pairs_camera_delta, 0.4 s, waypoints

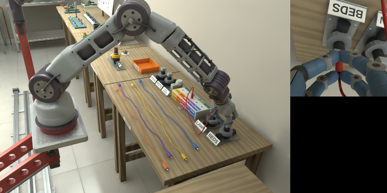R 354 100 1100, 38 59 72, -64 -40 66, 0, tips 18 -4 145, 18 5 146, -18 9 147, -18 -8 147. Base. Camera 1602, 2 -86 -51

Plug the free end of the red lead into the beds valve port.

position x=+0 y=+0 z=+0 rotation rx=+0.0 ry=-0.1 rz=+0.1 grip=+16 thumb thumb_x=+0 thumb_y=-11 thumb_z=+1 index index_x=+0 index_y=+11 index_z=+1 middle middle_x=+0 middle_y=+8 middle_z=+0 ring ring_x=+0 ring_y=-10 ring_z=+0 | base forward=+0 left=+0 turn_left=+0.0
